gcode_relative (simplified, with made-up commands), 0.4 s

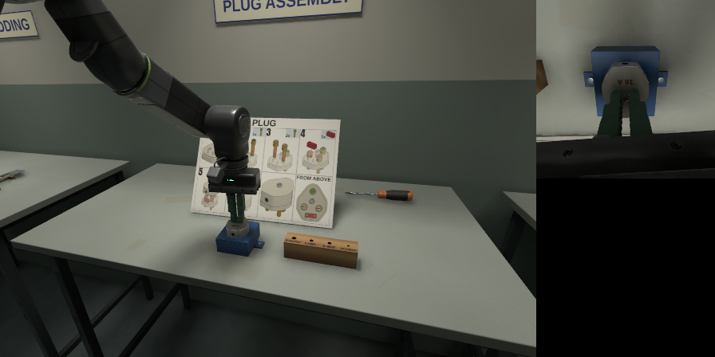R 636 -98 76, 0 0 -100, -17 99 0, 7. Base. Camera 130 -383 417, 86 34 -39, 36 -93 -3

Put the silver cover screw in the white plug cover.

G91 G1 X0.0 Y0.0 Z0.0 A0.0 B0.0 C0.0 S22.3
